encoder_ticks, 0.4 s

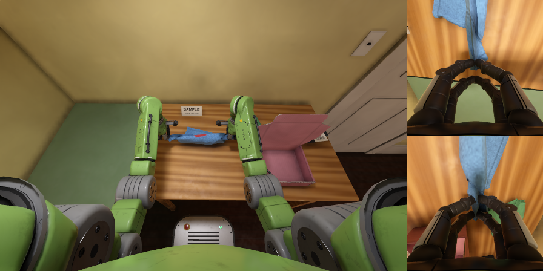R joints -7 -6 55 59 134 127 141, 544 -148 114, 12 0 -99, 99 0 12, 0, tips 18 -4 147, 18 10 146, -18 7 148, -18 -7 148. L joints 1 -10 63 53 43 -123 41, 544 207 114, 12 0 -99, -99 0 -12, 0, tips 19 6 148, 18 -9 147, -18 -5 147, -18 4 147. Torso joints 765. Base. Head 0 57. Camera 104 0 798, 54 0 -84, 0 -100 0
1972,1980,2678,2720,3571,3494,3654,0,18,-4,147,18,10,146,-18,7,148,-18,-7,148,2062,1934,2769,2649,2533,651,2519,0,19,6,148,18,-9,147,-18,-5,147,-18,4,147,765,0,0,2048,2048,2699

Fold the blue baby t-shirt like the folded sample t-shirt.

1966,1907,2676,2769,3575,3492,3661,0,18,26,127,18,-29,120,-18,-37,115,-18,36,115,2063,1857,2779,2683,2531,653,2516,0,18,-25,127,18,34,117,-18,35,117,-18,-35,117,765,0,0,2048,2049,2699
